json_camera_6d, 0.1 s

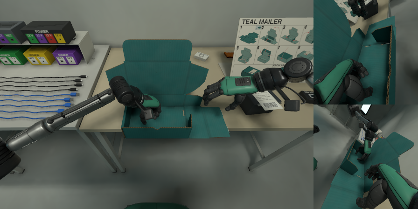R 220 2 506, -17 54 82, -96 -29 0, 67, tips 15 6 124, 21 87 125, 4 88 125, -12 88 122, -28 90 109. L -29 59 576, -10 70 71, -75 42 -51, 35, tips 15 -22 124, 21 -71 125, 4 -72 125, -13 -73 121, -28 -74 109. Base. Head 0 42. Camera 1279, 0 -64 -77
{"right": {"position": [0.220, 0.002, 0.506], "rotation": [-0.239, 0.788, -0.568, -0.957, -0.290, 0.000], "gripper": 0.067, "thumb": [0.015, 0.006, 0.124], "index": [0.021, 0.087, 0.125], "middle": [0.004, 0.088, 0.125], "ring": [-0.012, 0.088, 0.122], "little": [-0.028, 0.090, 0.109]}, "left": {"position": [-0.029, 0.059, 0.576], "rotation": [0.655, 0.580, -0.483, -0.749, 0.419, -0.513], "gripper": 0.035, "thumb": [0.015, -0.022, 0.124], "index": [0.021, -0.071, 0.125], "middle": [0.004, -0.072, 0.125], "ring": [-0.013, -0.073, 0.121], "little": [-0.028, -0.074, 0.109]}, "base": [0.000, 0.000, 0.000], "head": [0.000, 0.734]}

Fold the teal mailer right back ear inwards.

{"right": {"position": [0.247, -0.006, 0.521], "rotation": [-0.376, 0.727, -0.574, -0.897, -0.441, 0.027], "gripper": 0.067, "thumb": [0.015, 0.006, 0.124], "index": [0.021, 0.087, 0.125], "middle": [0.004, 0.088, 0.125], "ring": [-0.012, 0.088, 0.122], "little": [-0.028, 0.090, 0.109]}, "left": {"position": [-0.033, 0.070, 0.583], "rotation": [0.655, 0.579, -0.485, -0.746, 0.394, -0.536], "gripper": 0.036, "thumb": [0.015, -0.022, 0.124], "index": [0.022, -0.073, 0.127], "middle": [0.004, -0.072, 0.125], "ring": [-0.013, -0.073, 0.121], "little": [-0.028, -0.074, 0.109]}, "base": [0.000, 0.000, 0.000], "head": [0.002, 0.734]}
